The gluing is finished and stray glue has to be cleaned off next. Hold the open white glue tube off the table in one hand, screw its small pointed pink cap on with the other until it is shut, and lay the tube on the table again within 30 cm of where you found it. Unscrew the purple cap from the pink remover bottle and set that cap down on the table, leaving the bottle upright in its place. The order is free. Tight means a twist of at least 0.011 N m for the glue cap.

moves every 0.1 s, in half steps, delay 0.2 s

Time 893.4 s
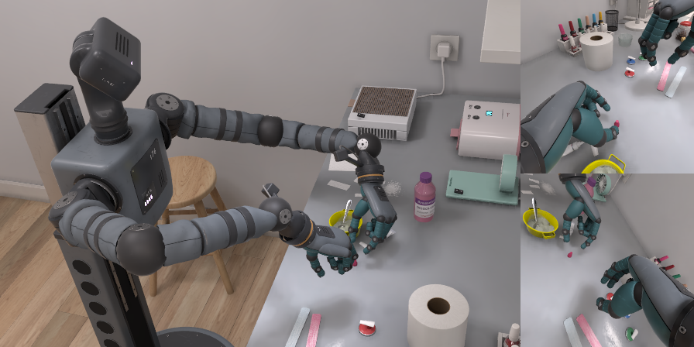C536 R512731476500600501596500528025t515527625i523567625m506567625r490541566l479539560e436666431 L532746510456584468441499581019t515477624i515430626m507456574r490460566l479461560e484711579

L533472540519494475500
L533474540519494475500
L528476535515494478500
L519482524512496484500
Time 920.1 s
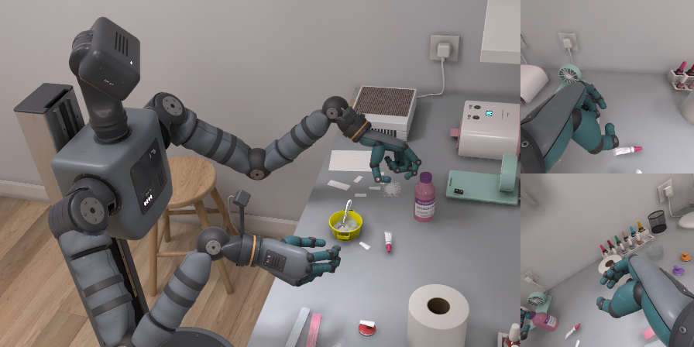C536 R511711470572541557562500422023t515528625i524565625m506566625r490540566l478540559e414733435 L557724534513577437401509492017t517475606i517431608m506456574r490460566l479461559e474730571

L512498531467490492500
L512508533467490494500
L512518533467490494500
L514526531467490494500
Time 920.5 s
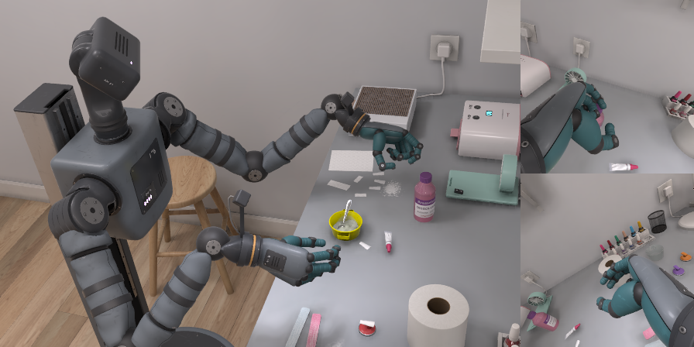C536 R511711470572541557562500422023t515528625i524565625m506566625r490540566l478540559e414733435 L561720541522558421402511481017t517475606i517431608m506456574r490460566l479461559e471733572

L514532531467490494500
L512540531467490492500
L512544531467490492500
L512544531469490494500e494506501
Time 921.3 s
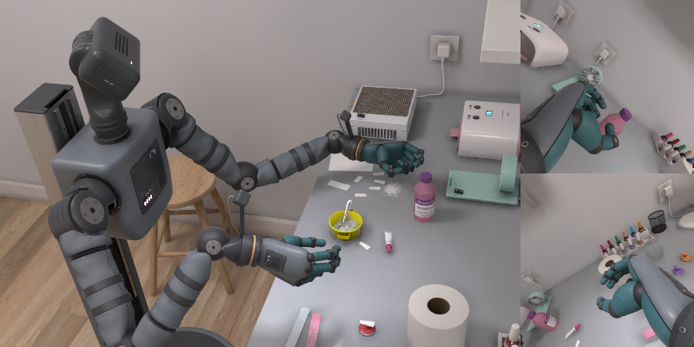C536 R511711470572541557562500422023t515528625i524565625m506566625r490540566l478540559e414733435 L568734554537512408407507463017t517475606i517431608m506456574r490460566l479461559e464740571

hold
L498498498
hold
Lt501503504i500496505m500500504r500500501
Lt501512513i500485514m499498520r500502512l501502506
Lt500525517i501472516m498478541r498487541l501500525
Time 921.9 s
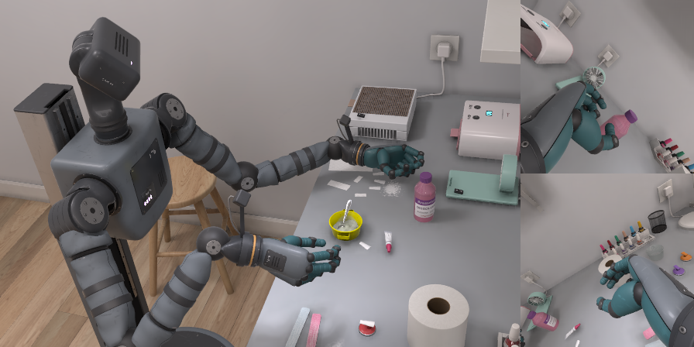C536 R511711470572541557562500422023t515528625i524565625m506566625r490540566l478540559e414733435 L569735555539507408408506461017t517475606i517431608m506456574r490460566l479461559e464740571

Lt498531511i503470508m498445543r497460553l497477545
Lt499522503i505482501m499448527r497436538l490444538
Lt498510499i503493499m500466508r500453514l492443517
Lt499505499m500484500r501476500l496461496
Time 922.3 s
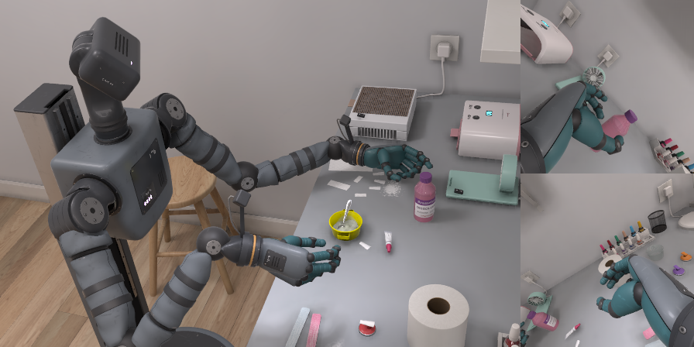C536 R511711470572541557562500422023t515528625i524565625m506566625r490540566l478540559e414733435 L569735555539507408408506461068t517500624i518401625m504433618r488448609l479459589e464740571

Lr500489498l501483493
Ll501492496
Rt500498500i499504501m500498499
Rt500489502i498515503m499489491
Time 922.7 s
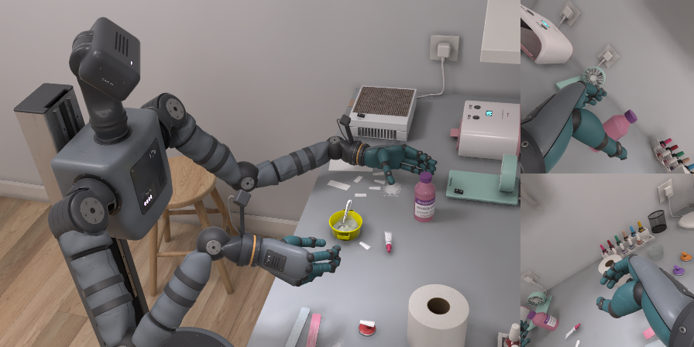C536 R511711470572541557562500422023t515528625i524565625m506566625r490540566l478540559e414733435 L569735555539507408408506461096t515512623i521394624m504395625r488398622l471399604e464740571

Rt500474501i497529501m499481474 Lr500499500
Rt500466499i494532498m500483461
Rt500472497i494524496m501492464
Ri495511497m501497482
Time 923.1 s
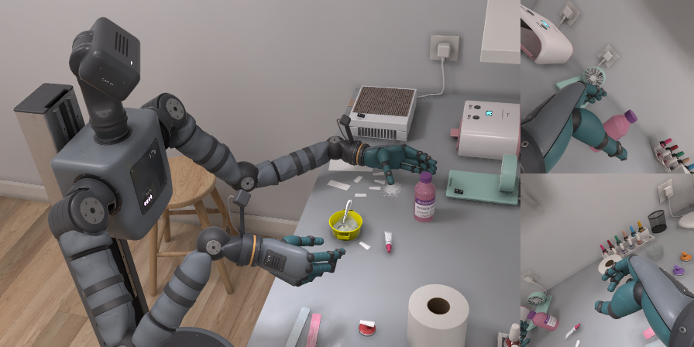C536 R511711470572541557562500422037t515516626i522582628m505553613r490540566l478540559e414733435 L569735555539507408408506461096t515513623i521394624m504394625r487393622l472395602e464740571

Ri497504498m500498493
Rm500499495
hold
Ri500503499
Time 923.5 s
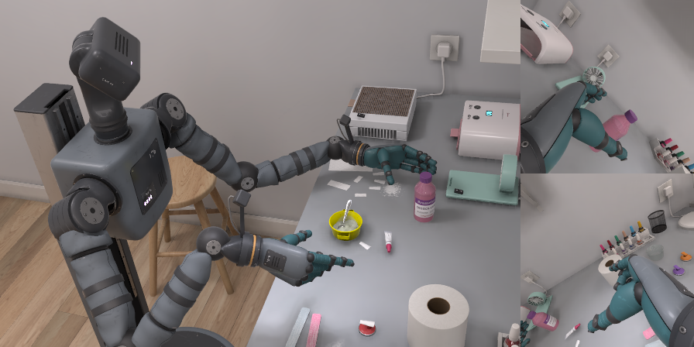C536 R511711470572541557562500422070t515488623i516604624m506543579r490540566l478540559e414733435 L569735555539507408408506461096t515513623i521394624m504394625r487393622l472395602e464740571

hold
hold
hold
hold
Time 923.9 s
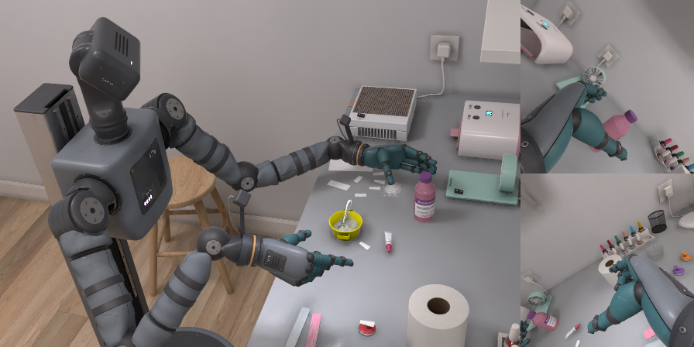C536 R511711470572541557562500422071t515488623i515604624m506544574r490540566l478540559e414733435 L569735555539507408408506461096t515513623i521394624m504394625r487393622l472395602e464740571

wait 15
Rt500510501i500495501 L503504488t500495501i500509501m500505500r500505500l500504502
Rt500515501i500490501 L509512475t500489501m500511500r500511500l500508504
Rt500515501i500488501 L512516464t500491501i500507500m500510500r500511500l500508504
Rt500513500i500492499 L511518460500500502500t500494500i500503500m500505500r500505500
Rt500514500i500492499 L513516460t500494501i500504501r500502500
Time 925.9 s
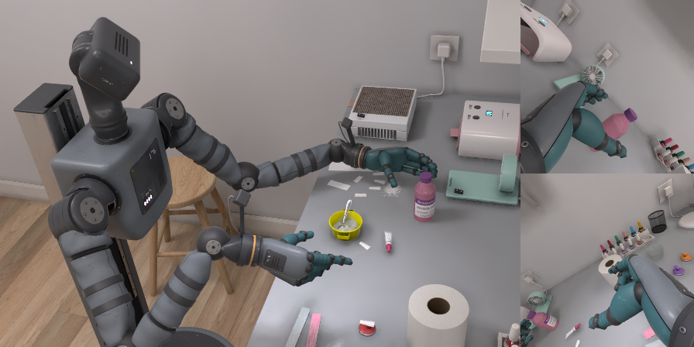C536 R511711470572541557562500422058t515497624i515597626m506544574r490540566l478540559e414733435 L570737553539507408408506461091t515507624i521402625m504400625r487399622l472400604e465739570

Rt500513500i500490500 L513516460500500500500t500499500i500501500m500501500
Rt500505500i500488500 L513510460
Rt500502500i500495500 L513506460t500498500i500501500m500503500r500503500l500504502
Rt500502500i500495500 L513504462t500495500i500505500m500505500r500505500
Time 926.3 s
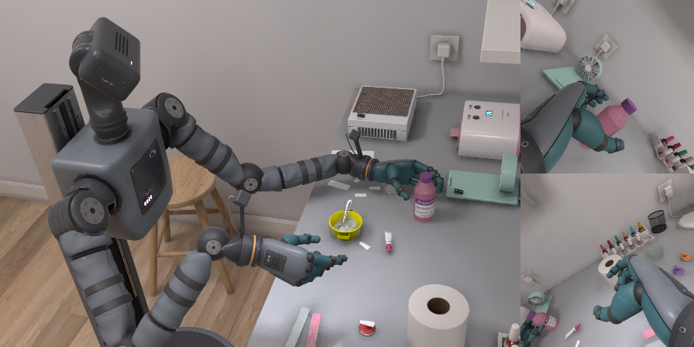C536 R511711470572541557562500422035t515514624i515585625m506544574r490540566l478540559e414733435 L573741544539507408408505462079t515499625i521406626m504405625r487405622l472405607e468737565

L514504464t500498500i500501500m500501500
Rt500504499i500493499 L510502471t500487500i500507500m500503500
Rt502518497i502480496m500500497r500501498l501500498 L505500477t499499500i500502500r500501500
Rt500500501i500501500m501500500r500500501l500499500 L501498488t500489500i500507500m500504500
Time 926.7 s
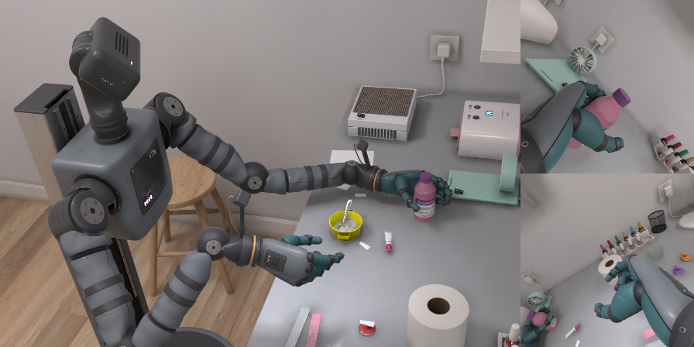C536 R511711470572541557562500422028t515517624i515576626m506543574r490540566l478540559e414733435 L577743535539507408408505462073t516497624i521409625m504409625r488409622l472408608e471733562

Rt500495501i499507501m500500501r500500501 Lt500505500i500498500m500501500
Rt499491501
hold
Lt500498500i500503500m500503500r500503500l501504501
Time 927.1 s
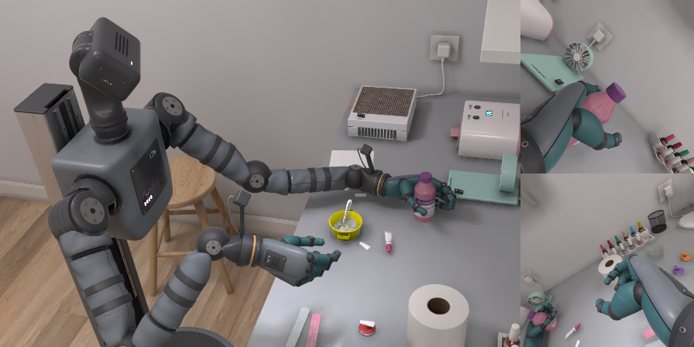C536 R511711470572541557562500422021t515522624i516572625m507543574r490540566l478539559e414733435 L578743532539507408408505461062t515489625i520414625m504411625r488410622l472409609e472732560

Li500505500m500505500r500505500l501506501
Lm500505500r500505500l500505500
Lt500497500i500505500m500505500r500505500l500504500
Lt500497500i500505500m500505500r500505500l500504500
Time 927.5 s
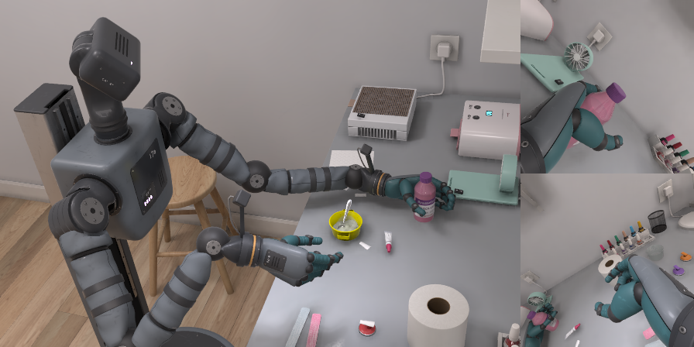C536 R511711470572541557562500422026t515518624i515575625m506543574r490540566l478539559e414733435 L578743532539507408408505462064t515493625i521414625m504414625r488413622l473413610e472732560

L498498500i500505500m500505500r500505500l500505500
Lt500497500i501505500m500505500r500505500
Lt500497500i501505500m500505500r500505500l500504500
Lt500496500i500505500m500505500r500505500l500504500
